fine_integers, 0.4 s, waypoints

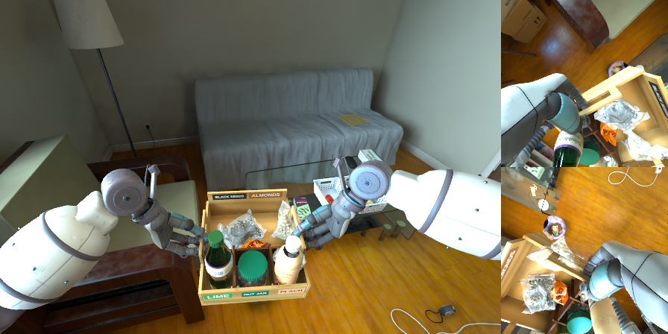R 574 -64 1003, -21 85 -48, 9 -47 -88, 4, tips 20 52 151, 29 75 154, 5 78 154. L 518 197 1006, 19 -86 -47, 11 -46 88, 6, tips 22 -49 152, 30 -74 153, 6 -76 154. Base. Head 8 36. Camera 147 13 1541, 80 11 -59, 14 -99 0
57385,-6450,100333,-20587,-2219,1594,370,2034,5243,15109,2929,7502,15390,529,7803,15388,51832,19707,100645,20539,2279,1285,562,2179,-4878,15212,3041,-7361,15332,583,-7599,15373,0,0,0,1411,6275

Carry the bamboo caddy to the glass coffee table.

57478,-6919,100922,-20531,-2127,1634,0,2695,7844,13905,2929,5599,14689,550,6485,14881,51725,20044,101213,20454,2311,1372,27,2507,-7357,14131,2936,-5269,14412,613,-6276,14751,0,-4,1,1413,6275
